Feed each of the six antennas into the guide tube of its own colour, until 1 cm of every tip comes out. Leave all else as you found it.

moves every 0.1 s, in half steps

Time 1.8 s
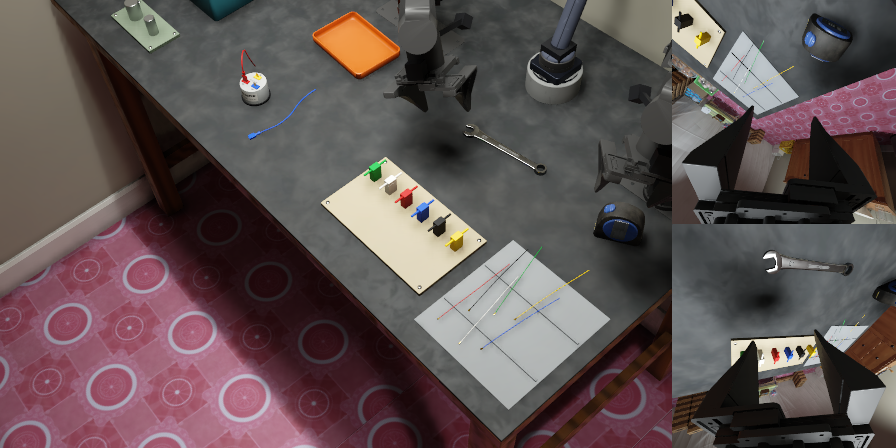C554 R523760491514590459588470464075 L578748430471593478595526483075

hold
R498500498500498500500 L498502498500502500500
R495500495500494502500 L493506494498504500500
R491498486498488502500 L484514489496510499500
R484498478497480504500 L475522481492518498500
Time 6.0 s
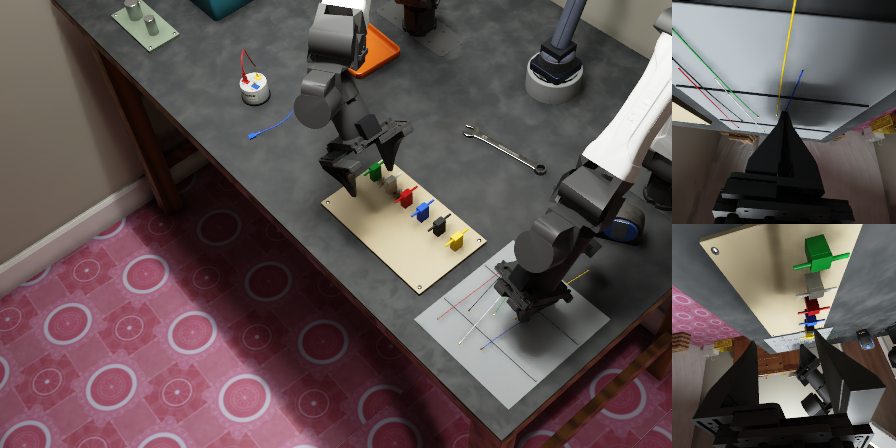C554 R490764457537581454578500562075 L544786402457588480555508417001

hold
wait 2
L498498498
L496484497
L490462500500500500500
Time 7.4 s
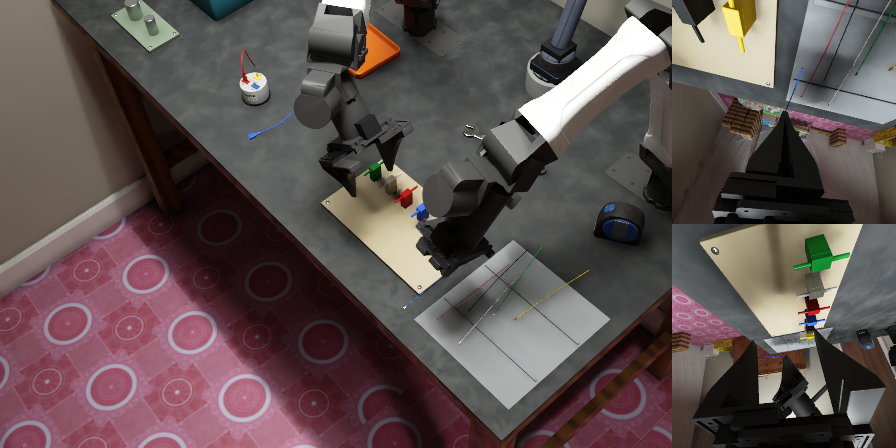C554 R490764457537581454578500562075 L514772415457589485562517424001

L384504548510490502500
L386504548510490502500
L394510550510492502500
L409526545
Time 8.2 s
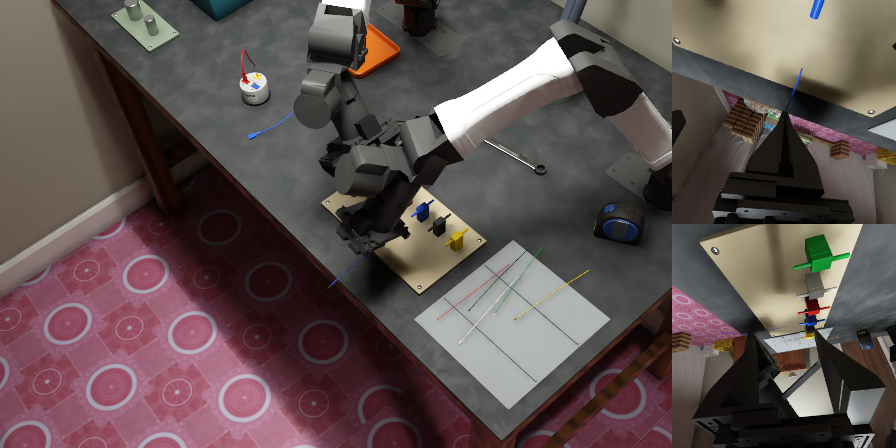C554 R490764457537581454578500562075 L487780431457589488567523429001

L512514521
L510504512500500500500
hold
hold
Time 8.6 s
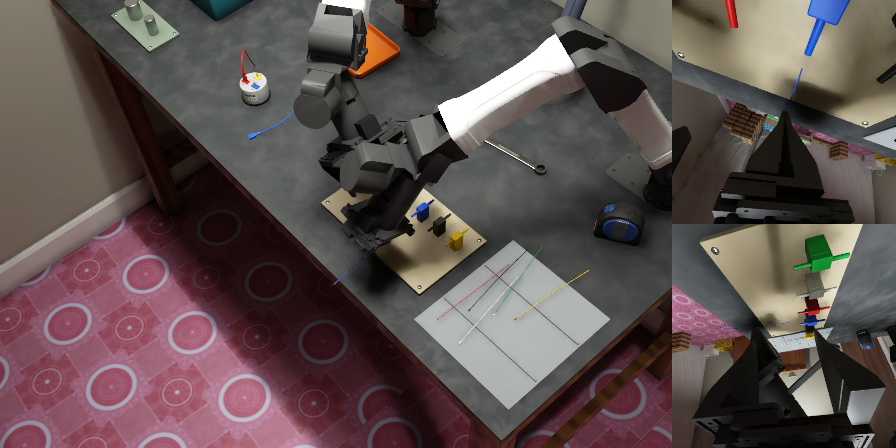C554 R490764457537581454578500562075 L489781433457590489567523429001

hold
hold
hold
hold
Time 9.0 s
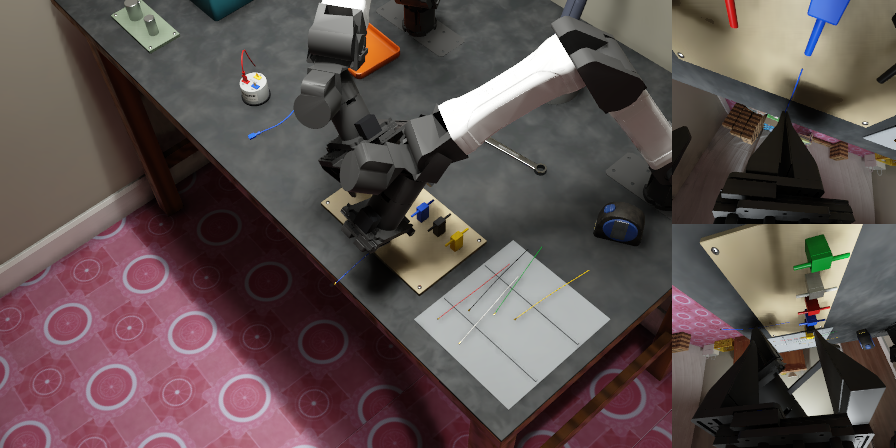C554 R490764457537581454578500562075 L489781433457590489567523429001

hold
hold
hold
L502496502
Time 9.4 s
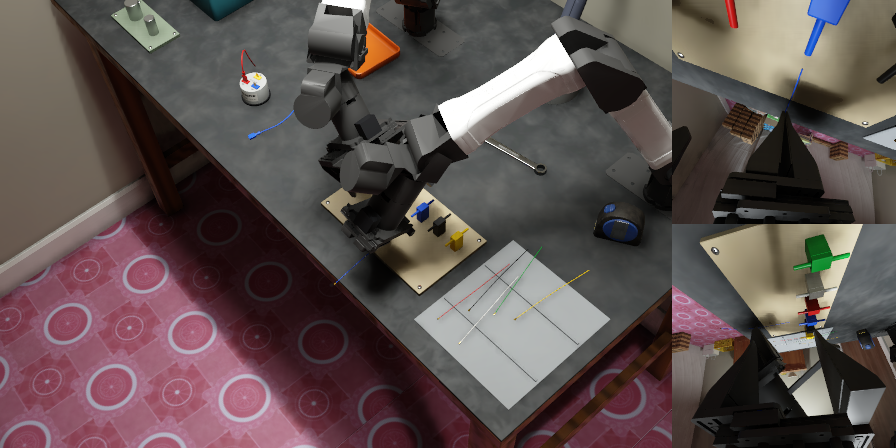C554 R490764457537581454578500562075 L489781433457590489567523429001

L503494505
L507492507
L510490510
L510490510
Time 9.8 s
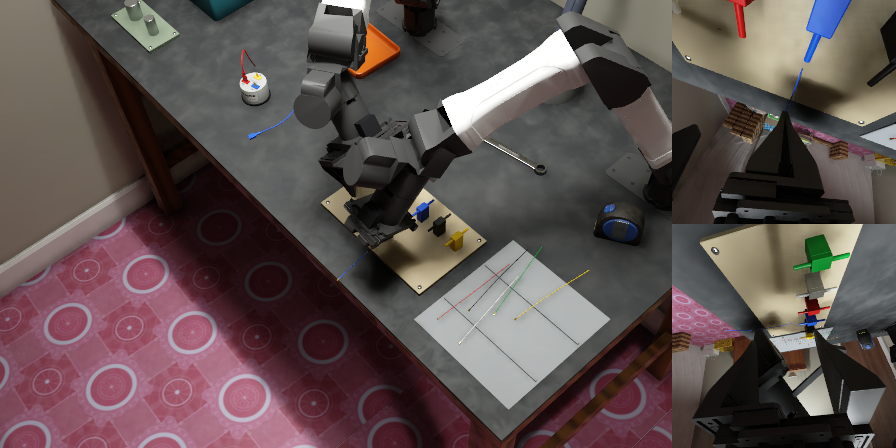C554 R490764457537581454578500562075 L490780434457589488567523429001

L509492508500500498500
L507496506
hold
hold
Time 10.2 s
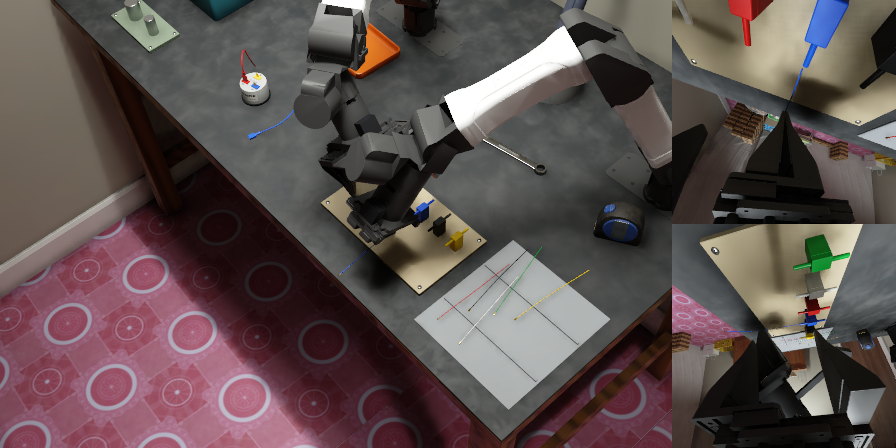C554 R490764457537581454578500562075 L491779435457590489567523429001

hold
hold
hold
hold
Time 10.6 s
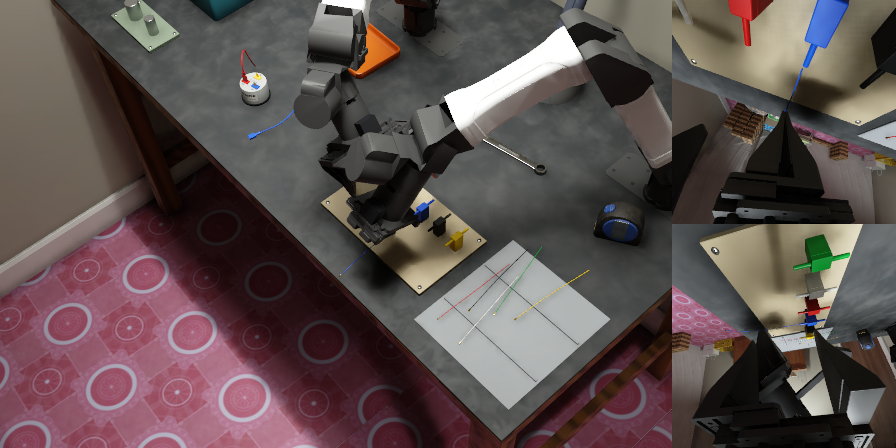C554 R490764457537581454578500562075 L491779435457590489567523429001

L503498496
L504498493
hold
L503498496
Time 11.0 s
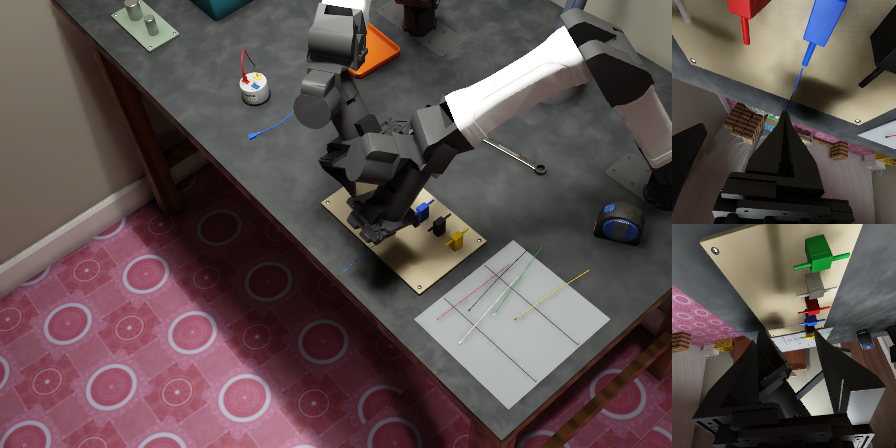C554 R490764457537581454578500562075 L491779434457590489567523429001

hold
hold
hold
hold
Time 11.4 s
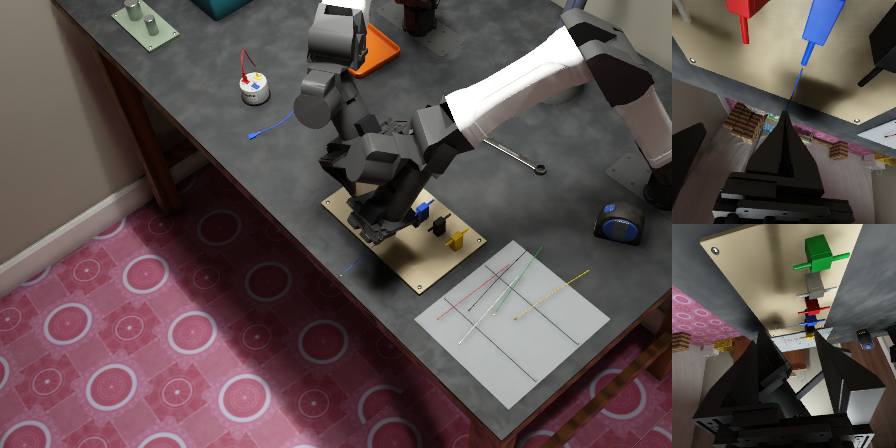C554 R490764457537581454578500562075 L491779434457590489567523429001

hold
hold
hold
hold
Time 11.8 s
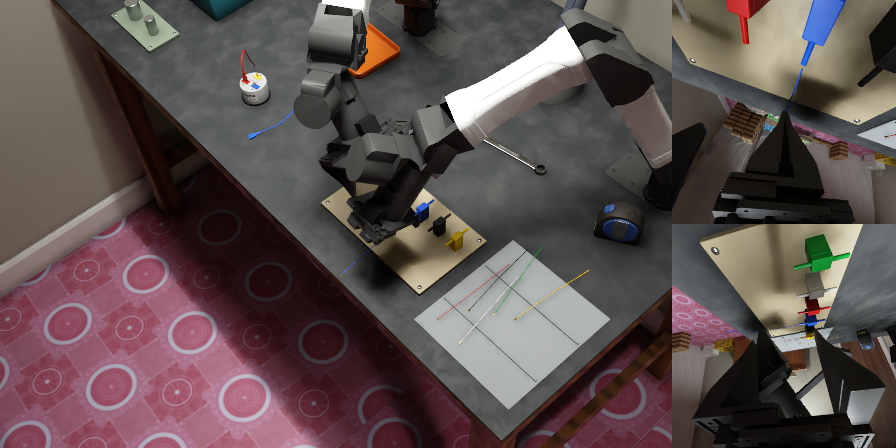C554 R490764457537581454578500562075 L491779434457590489567523429001

L502498502
L503498505
L505498507
L505498507500500502500
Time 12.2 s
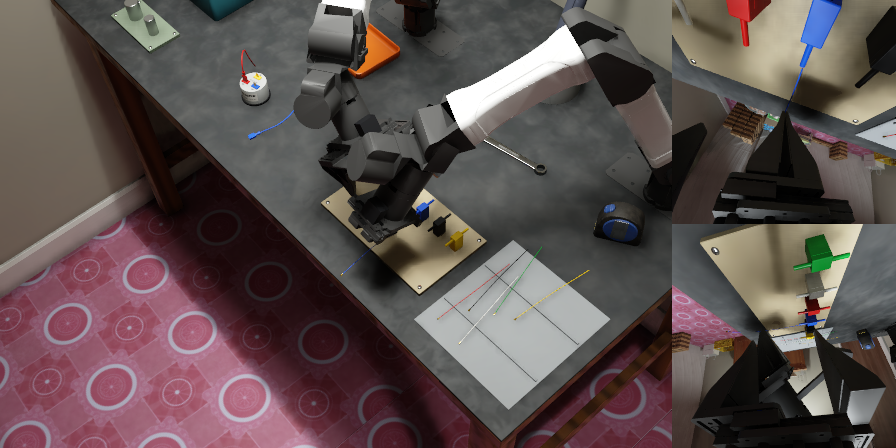C554 R490764457537581454578500562075 L492779435457590489567523429001

hold
hold
hold
hold
